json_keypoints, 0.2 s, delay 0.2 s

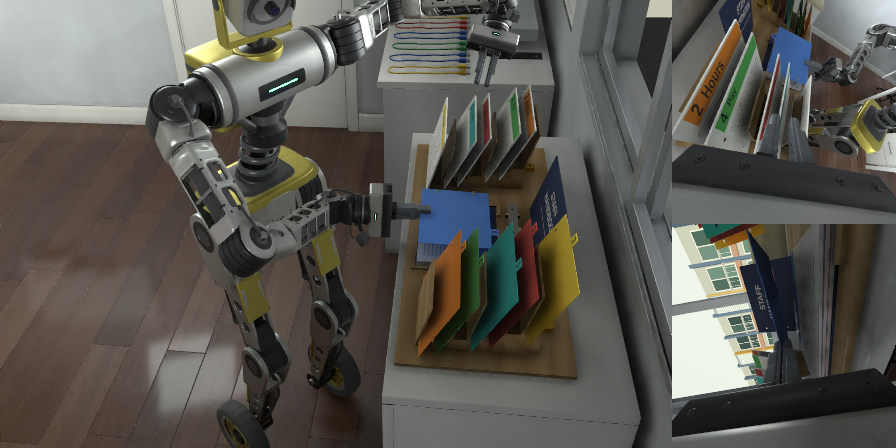R 360 159 945, 70 71 -6, 1 -9 -100, 0. L 250 476 1098, 32 -68 -66, -75 -61 26, 14. Base. Camera 1175 -778 1894, -60 51 -62, 67 74 -5
{"right": {"points": [276.2, 73.4, 951.9, 360.4, 159.5, 954.7, 360.5, 157.6, 934.7]}, "left": {"points": [211.4, 557.1, 1177.7, 237.3, 465.6, 1102.6, 262.4, 486.0, 1093.8]}, "base": [0.0, 0.0, 0.000]}

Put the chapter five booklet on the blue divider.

{"right": {"points": [276.4, 73.4, 943.5, 360.6, 159.4, 946.4, 360.8, 157.6, 926.5]}, "left": {"points": [213.1, 558.3, 1166.1, 236.4, 464.6, 1092.9, 261.3, 484.7, 1082.7]}}
